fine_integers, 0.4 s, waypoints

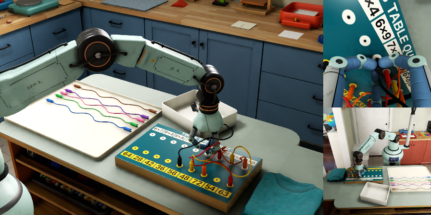R 476 -436 858, 1 -1 -100, 51 -86 1, 8, tips 0 -9 131, 12 5 131, -13 4 132. Base. Camera -552 -984 1669, 71 50 -49, 57 -82 -2
47631,-43584,85834,30245,8206,145,784,0,-934,13051,1169,485,13135,-1303,442,13180,0,0,0

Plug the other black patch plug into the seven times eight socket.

47619,-43583,84345,30319,8226,49,871,0,755,11667,-1328,-736,10790,1357,-772,10739,-7,-14,1
